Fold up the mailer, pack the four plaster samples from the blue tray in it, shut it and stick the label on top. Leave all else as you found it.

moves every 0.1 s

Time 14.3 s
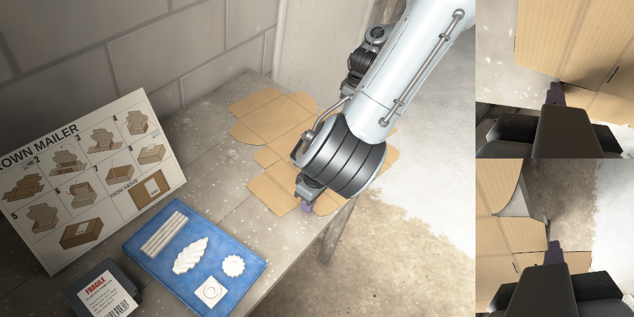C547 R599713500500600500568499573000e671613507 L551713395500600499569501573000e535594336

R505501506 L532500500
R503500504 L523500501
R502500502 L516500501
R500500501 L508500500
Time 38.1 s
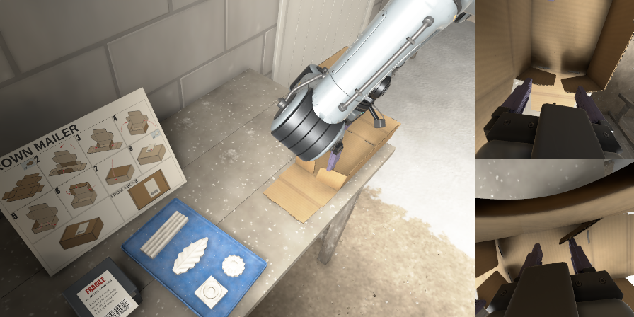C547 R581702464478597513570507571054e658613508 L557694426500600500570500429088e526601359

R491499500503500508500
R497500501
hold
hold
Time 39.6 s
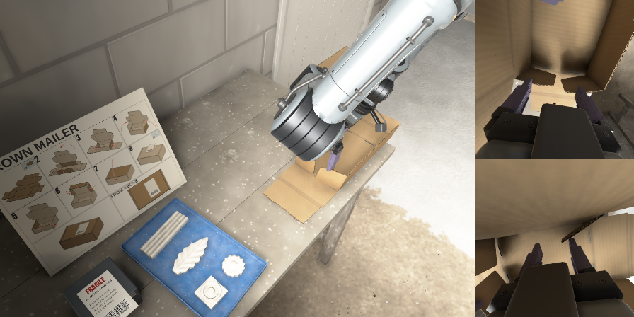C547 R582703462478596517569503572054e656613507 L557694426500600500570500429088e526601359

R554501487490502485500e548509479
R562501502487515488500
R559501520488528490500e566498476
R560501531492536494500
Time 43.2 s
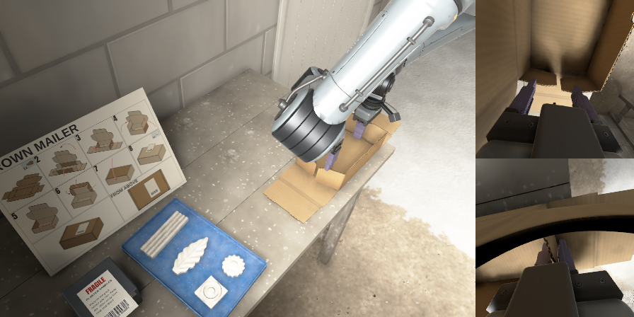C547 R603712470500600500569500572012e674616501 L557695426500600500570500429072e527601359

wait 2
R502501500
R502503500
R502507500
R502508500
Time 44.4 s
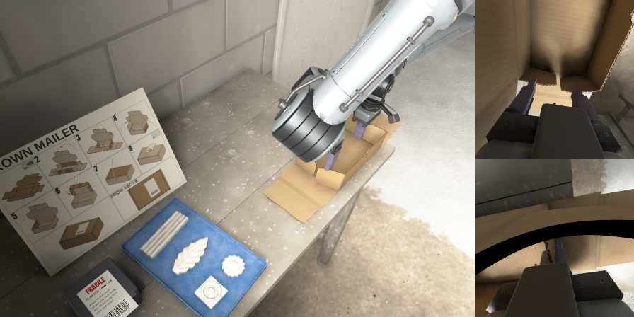C547 R602713470500600500569500572007e673616500 L558694425500600500570500429073e527601358

L500484485500491499500
L496484470500481499500
L486489460499471498500
L473495461500464497500
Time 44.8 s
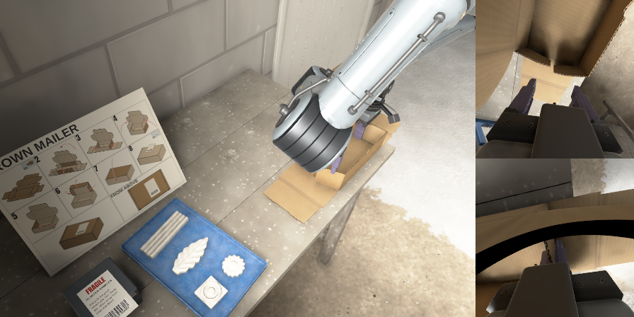C547 R602713470500600500569500572007e673616500 L556688414502600500587498450073e525594347

L465499463500462497500
L464501465500461497500
L465502467500461497500
L467503467500461497500
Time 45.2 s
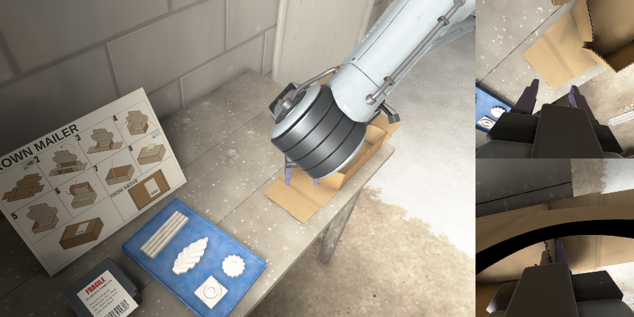C547 R602713470500600500569500572007e673616500 L540688399506600502600494507062e523579333

L470506469500461497500e495472484
L472511471500461498500
R503507501499500501500 L475519479500465498500
R503506501497500502500 L481527487500471498500
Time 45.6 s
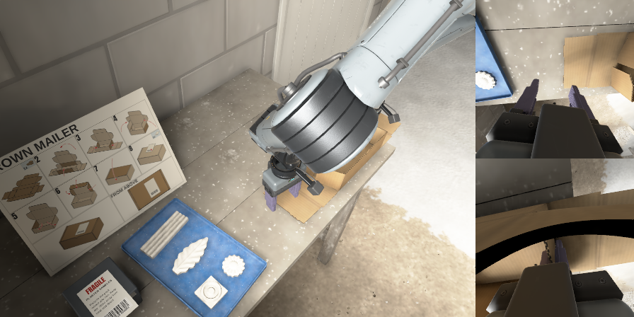C547 R602713470499600500569501572007e674616501 L528693386507600506579491560062e522571328

R503506500496500503500 L486533496500482499500
R503506500496500503500 L491535501
R503506500497500502500 L496532504500499500500
L501526504
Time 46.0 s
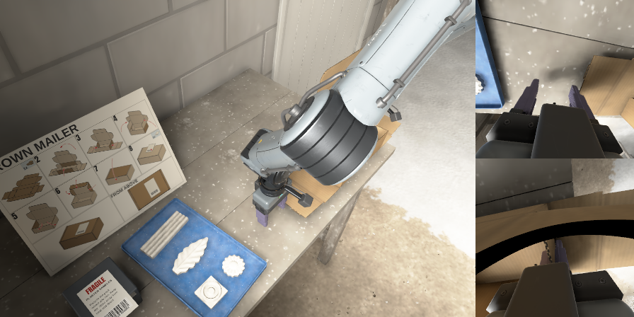C547 R602713470495600495569507572007e676615502 L523708386508599507568489572062e526582332

L507515506
L511505510
L510498510504500497500
L508494508508500493500
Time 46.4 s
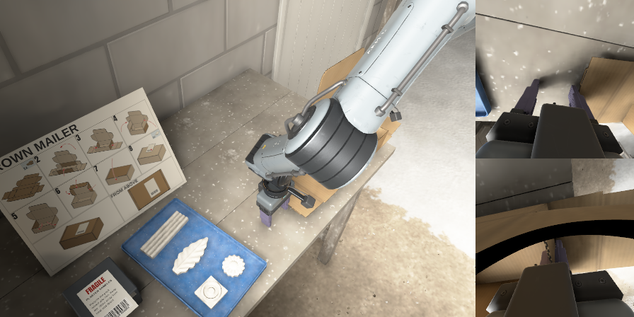C547 R602713470495600495569507572007e676615502 L526711389509599509568487572061e528586333

L509491510511500490500
L513489513513500488500
L517487517514500487500
L520487520513500487500
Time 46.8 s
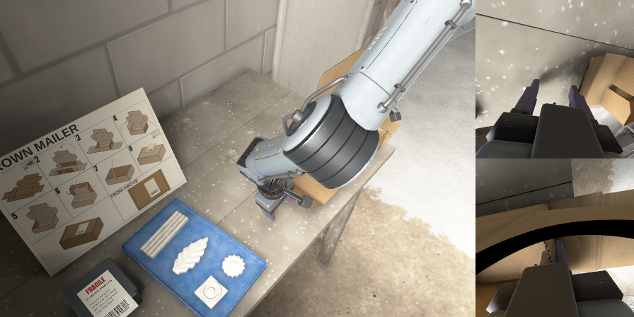C547 R602713470496600496569506572007e676615502 L530706393525593526564464568061e527582331

L523489523512500488500
L526492526511500490500
L526496526511500490500
L527500527511500489500
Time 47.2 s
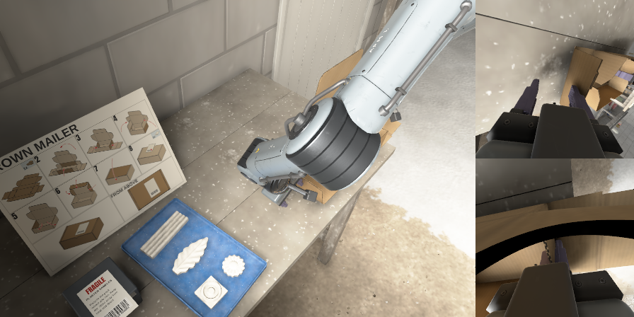C547 R602713470496600496569506572007e676615502 L539703403539583541557444560062e528585332

L518502518508500492500
hold
L501500500
hold
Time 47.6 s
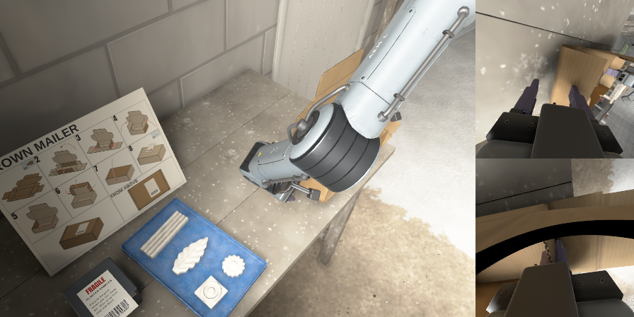C547 R602713470496600496569506572007e676615502 L543703408544576547553436555062e530588334

L502501501
L508506506502500497500
L515511514506500494500
L519509519505500495500e505515513
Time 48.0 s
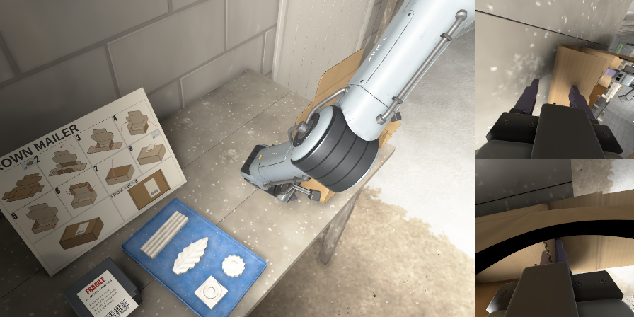C547 R602713470496600496569506572007e676615502 L545704410547574549551432554062e531592337

L519504518
L515496515
L512490511
L509485508
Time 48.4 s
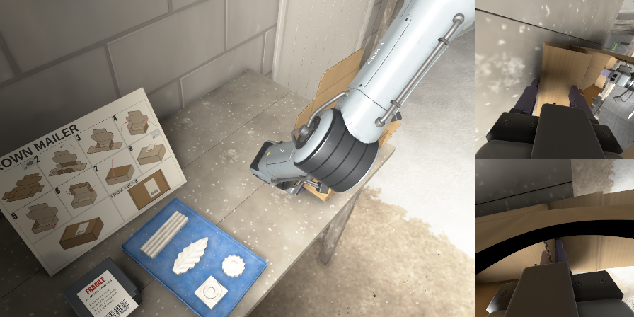C547 R603713470495600495569507572007e676615502 L552705417549571551548429551062e532594338

L509481509
R502507500501500499500 L513478513
R502507500503500496500 L517478518
R502507500505500495500 L518484518498500502500
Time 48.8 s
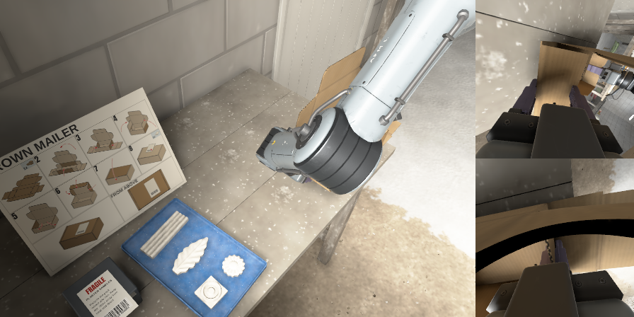C547 R603713470495600495569507572007e676615502 L556696421548572550549431552064e531591335

R502507500506500494500 L521488521495500505500
L524494524491500508500
L517500517487500512500
L509499509490500510500
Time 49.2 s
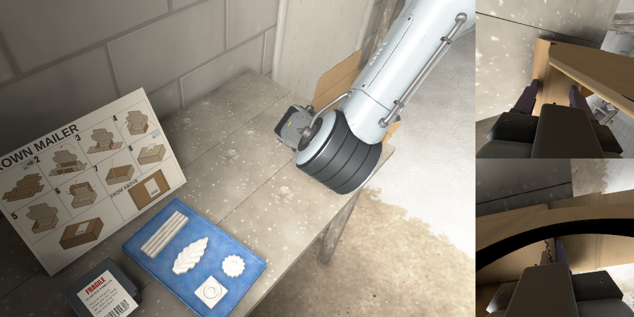C547 R602713470499600499569501573007e674616501 L563693429538584539557446561063e533594338

L503499504
hold
hold
hold
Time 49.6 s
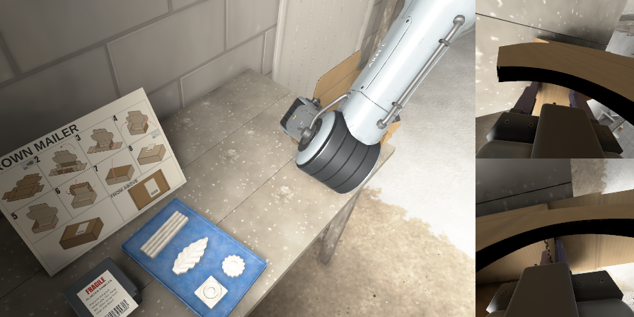C547 R602713470499600500569501573007e674616500 L564693430535587536559450563062e533595339

L501505502494500508497
L501510503489500516494
L500513504491499520500
L497515502494498521488e511512507
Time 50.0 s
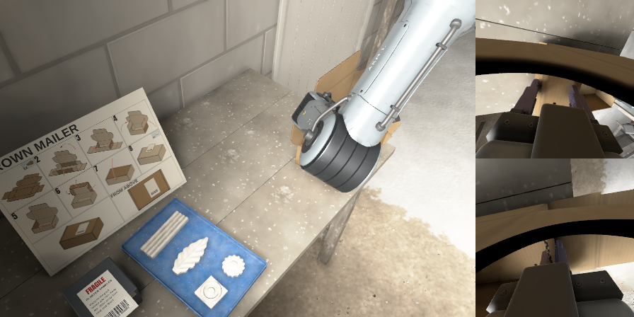C547 R602713470500600500569500573007e673616500 L564696431517595526567470568057e536600342

L498519501497497520500e510510506
L498522502500497520495
L498523500502497519500
L498521501502498518500
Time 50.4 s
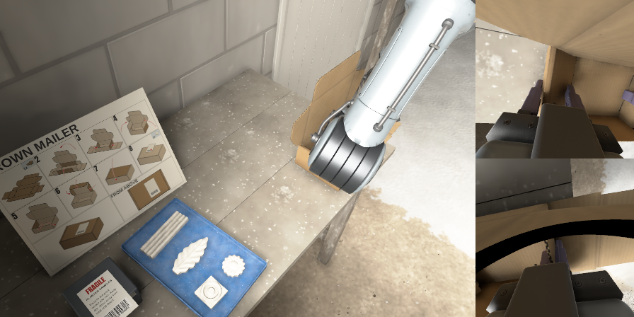C547 R602713470500600500569500573007e673616500 L562704431487596524569491571047e540604346

L497518500501499513500
L498512499500499507475
L497507497498499505500
L499504498497499504500
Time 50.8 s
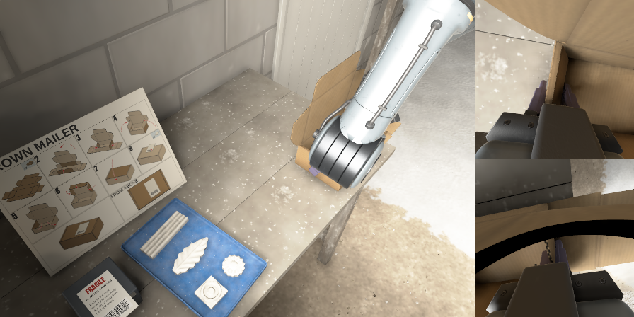C547 R602713470500600500569500573007e674616500 L560709430474594524569501572033e542607351

L497504496
L495504493497499503490
L494505493497500504490
L495505493497500504490
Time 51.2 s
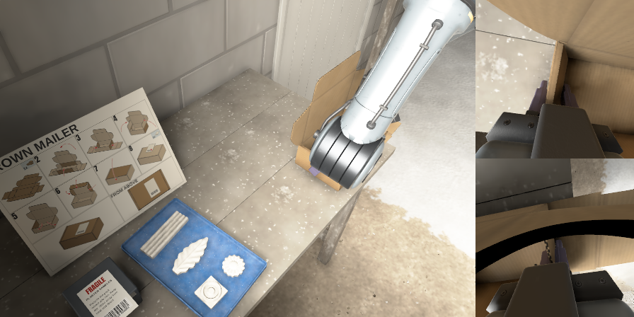C547 R602713470500600500569500573007e673616500 L560709430474594524569500572030e542607350

L495505494496499504490
hold
hold
L495505494
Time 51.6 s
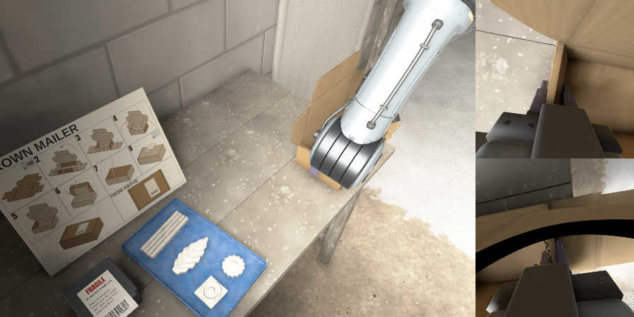C547 R602713470500600500569500573007e673616500 L560709429474594524569500573029e542607350

hold
hold
hold
hold
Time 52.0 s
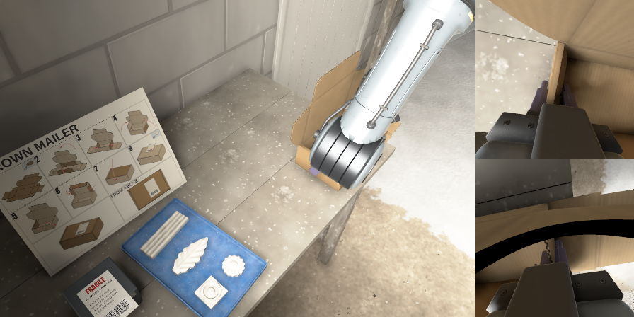C547 R602713470500600500569500573007e673616500 L560709429474594524569500573029e542607350

L495508494497500503504
L496511494498500502500
L496514494
L496516494
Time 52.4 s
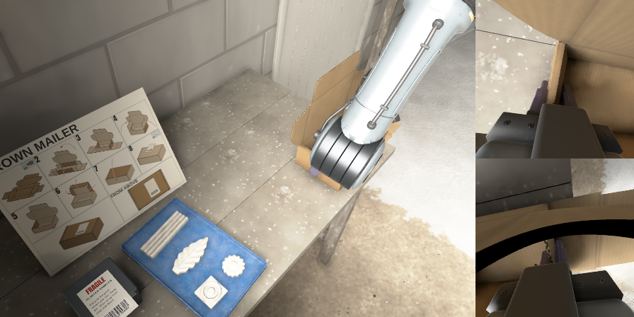C547 R602713470500600500569500573007e673616500 L560710429474593525569499573029e542607350

L496514494
hold
hold
L496508495498500502504
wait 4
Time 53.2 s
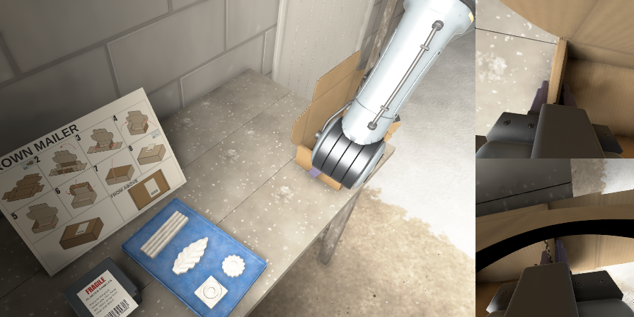C547 R602713470500600500569500573007e673616500 L560711429474594524569500573027e543607350

hold
L497505496497500503510
L499502498496500504505
L499500498495499505500
L499498498495499505490
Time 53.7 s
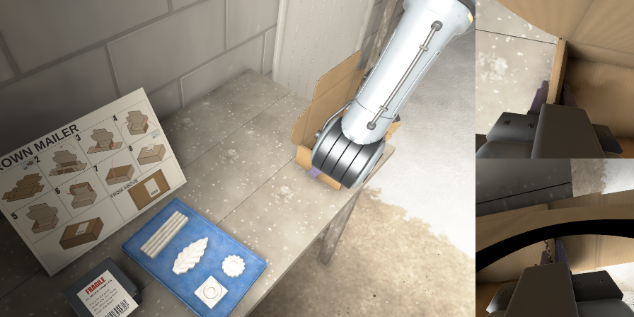C547 R602713470500600500569500573007e674616500 L560711429473594522569503573029e543608351

L499499498496499504490
L498501497497499504490
L497502497496499504490
L496502496497499504490
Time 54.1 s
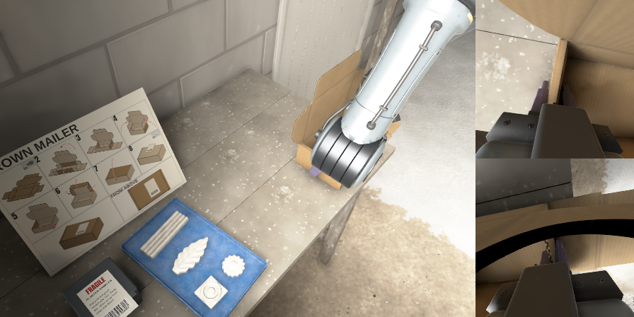C547 R603713470499600499569501573007e674616501 L560710429472594521568504573026e543608351

L496502496498500502490
L496502496499500501490
L497502497500500501490
L497501497501501500490
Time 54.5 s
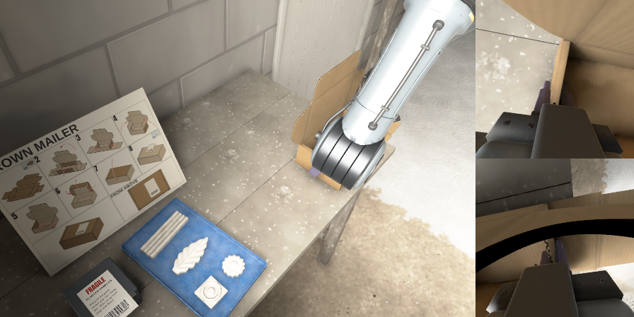C547 R603713470499600500569501573007e674616500 L559710428474594523568501573020e542607350

L497500497502501499490
L498500498502501499492
L498500498502501499492
L498500499501501500493
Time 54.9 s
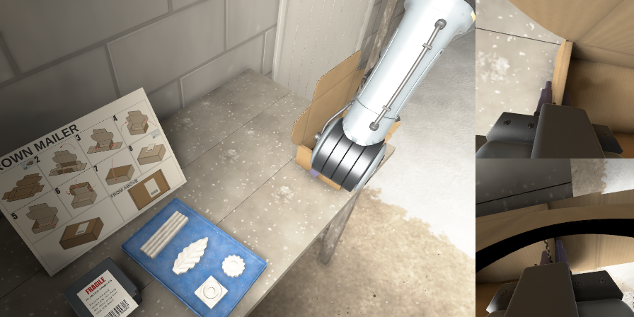C547 R603713470500600500569500573007e673616500 L559710428476594526569498572014e542606348

L498499498501500501493
hold
L498499499501501500500
hold
hold
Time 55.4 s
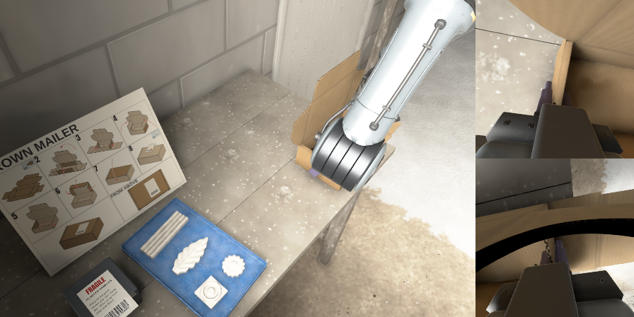C547 R602713470500600500569500573007e673616500 L559710428476594525569498572014e542606348

hold
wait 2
L499500499498500502504e499502506
L499502499496499505500e501506512
L499504499496499504500
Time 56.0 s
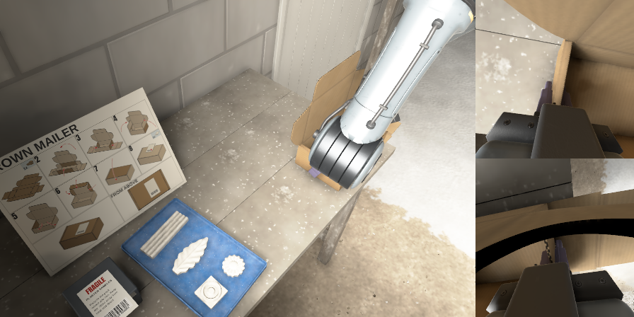C547 R602713470500600500569500573007e673616500 L559711428474594523569501572014e541607350

L500506500
L500507500499500502500
L501509501
hold
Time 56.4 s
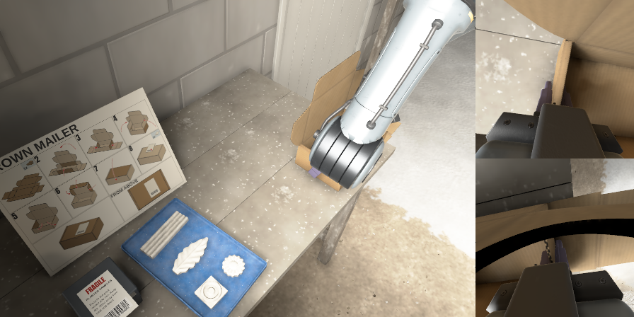C547 R602713470500600500569500573007e673616500 L559711428473594523569502573015e542607350

L501509500499500502510
L501509500499500502505
hold
hold
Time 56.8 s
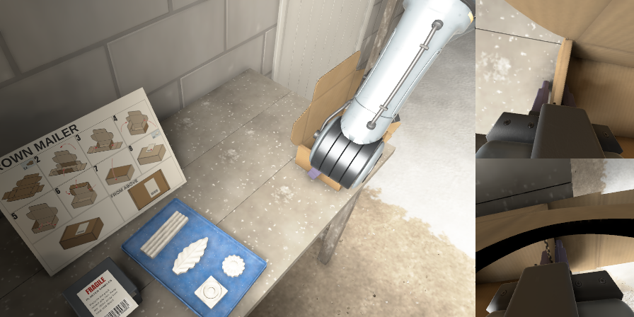C547 R602713470500600500569500573007e674616500 L559711428474594522569502572025e542607350

hold
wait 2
L500507501501499502500
hold
hold
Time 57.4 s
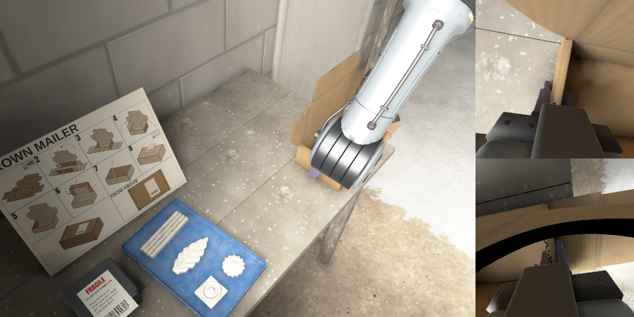C547 R602713470500600500569500573007e674616500 L559711428474594522569502572020e542607350

R503502500 L500505501501499503490
R503498500500501500510
R503497500 L500505502
L500505501
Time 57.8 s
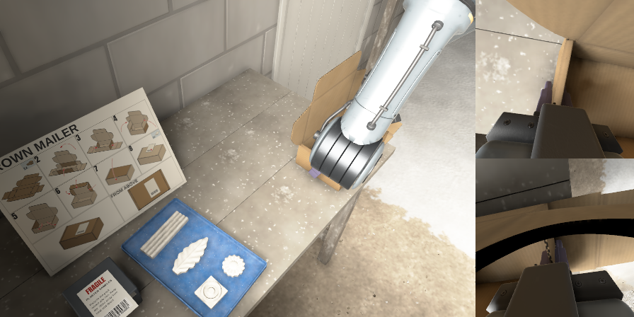C547 R603713470500600500569500572007e674616500 L559711428474594522569502572015e542607350

hold
L499505500500499502494
L499505500500499503504
R500498501500500500540
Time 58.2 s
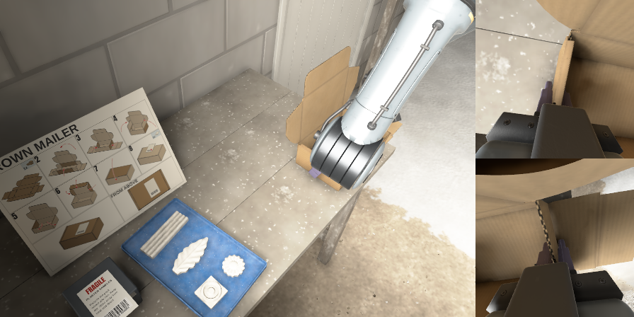C547 R603712470500600500569500572023e675616500 L559711428474594522569502573014e542607350

R500484500500500500540
R501468500500500500532e511501493
R502458500e514503483
R504456505e517504471 L499505500500500502500
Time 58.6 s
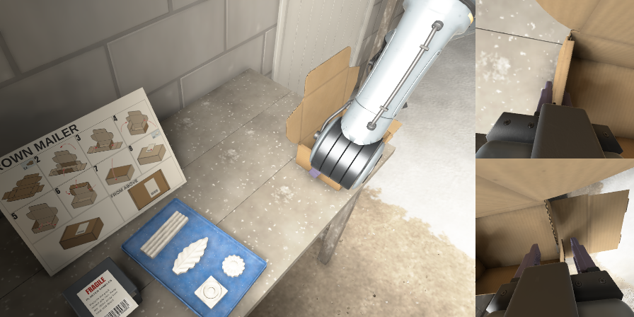C547 R603697470499600500569501572063e679616497 L559711428474594522569502573014e542607350

R518471519497500503500e529494491
R532489534493500506500e543479523
R540497543492500507500
R539499540492500508500
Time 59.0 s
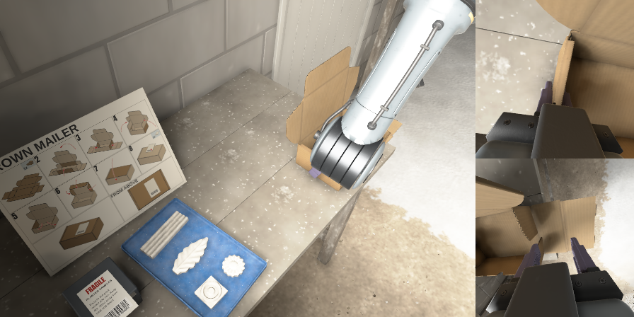C547 R616692484490599490569514571063e696609501 L559711428474594522569502573014e542607350

R538506539492500508500
R537512539491500508500
R536519538491500508500
R535525536492500508500
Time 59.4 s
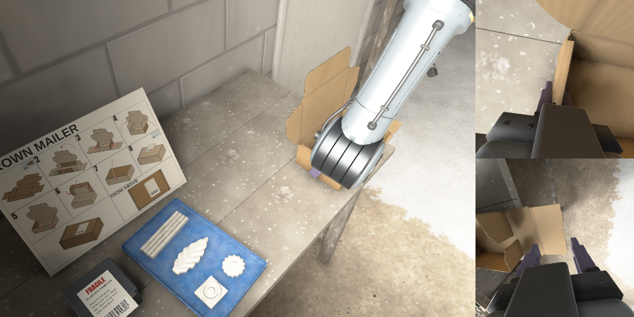C547 R632698501479595477566531568063e711594511 L559711428474594522569502573014e542607350

R533530533492500508500
R529534531493500508500
R516541517496500505500
R501545501
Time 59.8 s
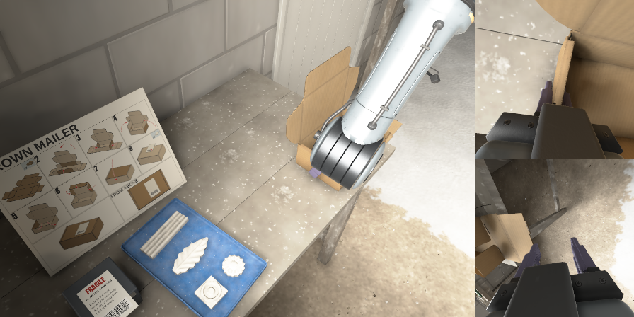C547 R642715511471591470563542565063e709594512 L559711428474594522569502573014e542607350

R489534488 L499505500
R486518485
R490502489
R494492494
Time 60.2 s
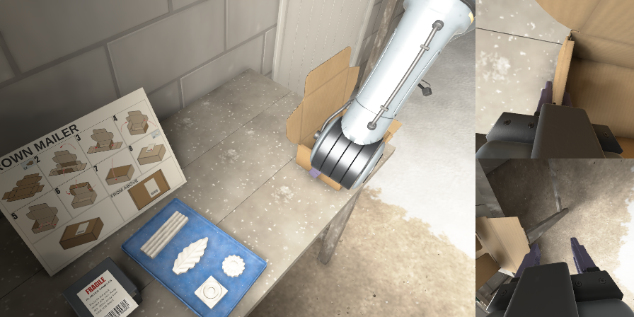C547 R637720506471591470563542566062e703602508 L559711428474594522569502573014e542607350

R497486497
R496483495
R493479492499500501500
R489476488498500502500
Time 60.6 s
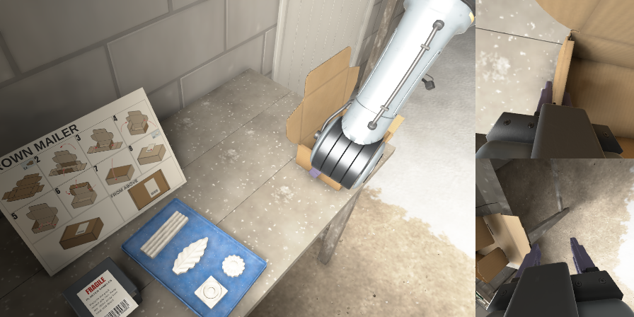C547 R636712505470591470563542565061e707598509 L559711428474594522569502573014e542607350

R485477484497500503500
R482481481496500503500
R478486477494499505500
R476491474492499507500
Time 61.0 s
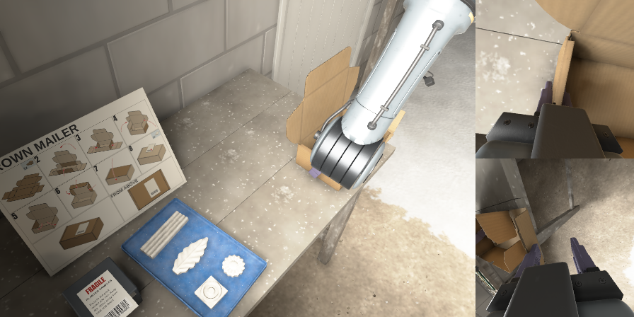C547 R628705497465586464560551562061e709597508 L559711428474594522569502573014e542607350

R475497474490500509500
R474504472488500511500
R479514477489500510500
R482520480492500508500
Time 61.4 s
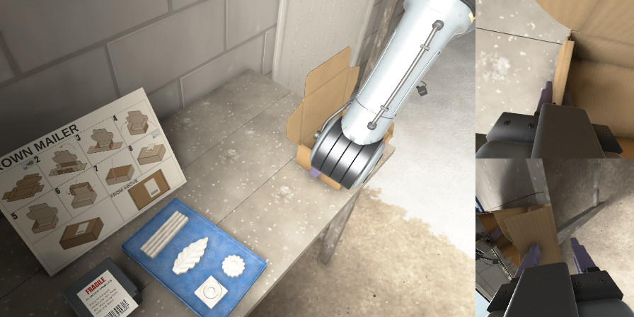C547 R618708486453573451551568553063e702604505 L559711428474594522569502573014e542607350

R482514480495500505500
R482504480
R487489486
R492478491
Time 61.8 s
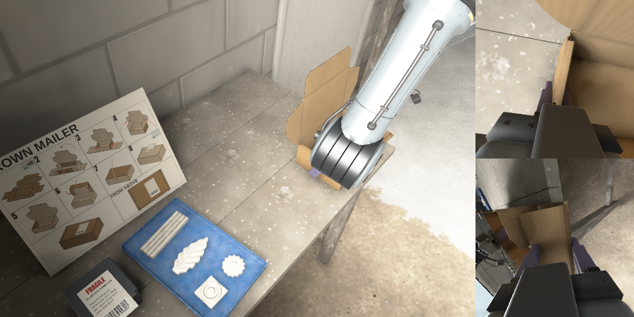C547 R611707479451570449549571551063e698608501 L559711428474594522569502573014e542607350

R495473494
R492473491
R488475487500500500500e507495502
R486478485
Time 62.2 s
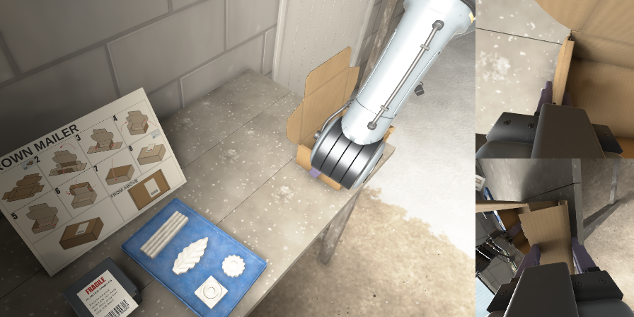C547 R607696475451571449549570551063e702605501 L559711428474594522569502573014e542607350

R485483484503500497500
R485490484507500493500
R485496485512500489500
R486499486514500487500
